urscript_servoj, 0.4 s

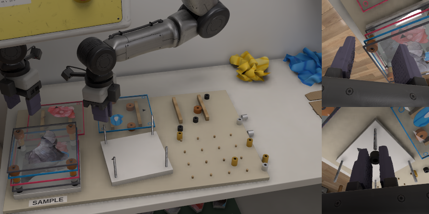R joints 29 35 -109 133 18 -91 54, 103 -111 930, -1 0 -100, 79 -61 0, 14. L joints 17 31 -83 133 22 -103 44, 164 76 965, 0 0 -100, -71 -71 1, 56. Torso joints 634. Base. Camera -801 46 1628, 76 -26 -60, -33 -94 0
servoj([0.5074, 0.6146, -1.9011, 2.3224, 0.3067, -1.5952, 0.9424]) # right
rq_move(217) # right
servoj([0.3036, 0.5387, -1.4446, 2.3204, 0.3822, -1.7996, 0.7625]) # left
rq_move(103) # left
set_torso([0.634])
set_base([0.000, 0.000, 0.0000])

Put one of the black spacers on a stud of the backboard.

servoj([0.4949, 0.6160, -1.9058, 2.2800, 0.2910, -1.5558, 0.9325]) # right
rq_move(255) # right
set_base([0.000, 0.000, 0.0001])
